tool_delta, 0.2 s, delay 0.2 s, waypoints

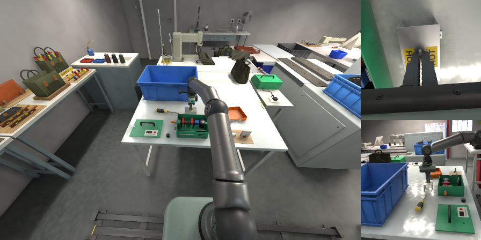R 83 632 739, 0 100 0, 5 0 100, 3. Base. Camera 704, 0 72 69, 100 0 0

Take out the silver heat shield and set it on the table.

R501499497500500499522 B500500500
